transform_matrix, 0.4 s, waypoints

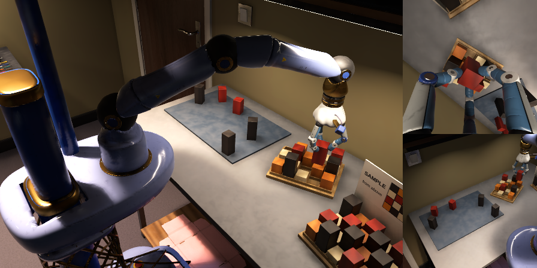R 565 -344 180, 0 0 -100, -40 92 0, 37, tips 0 -24 145, 24 13 146, -25 13 146. Base. Camera -239 -808 817, 49 67 -57, 80 -60 -2
matrix: -0.917 -0.400 0.000 0.565 -0.400 0.917 0.003 -0.344 -0.001 0.003 -1.000 0.180; gripper: 0.037; thumb: 0.000 -0.024 0.145; index: 0.024 0.013 0.146; middle: -0.025 0.013 0.146
base: 0.000 0.000 0.000

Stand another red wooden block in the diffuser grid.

matrix: -0.906 -0.423 0.009 0.566 -0.423 0.906 -0.005 -0.344 -0.006 -0.008 -1.000 0.135; gripper: 0.022; thumb: 0.000 -0.018 0.142; index: 0.008 0.008 0.140; middle: -0.009 0.008 0.141
